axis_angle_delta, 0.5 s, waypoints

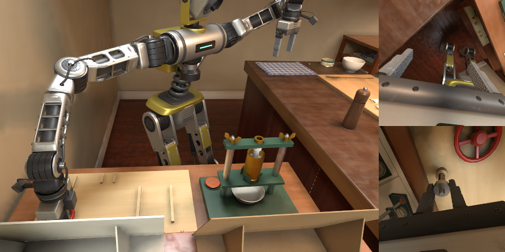R 250 -698 93, 0 0 -100, -77 64 0, 29. L 318 256 411, 0 0 -100, 0 -100 0, 110. Base. Camera 775 -802 703, -57 63 -54, 72 69 5

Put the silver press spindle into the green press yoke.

right position: 3.6 4.0 7.0; rotation: -0.01 -0.05 1.00 3.5; gripper: 1.9
left position: -0.1 0.0 0.0
base: 0.0 0.0 0.0
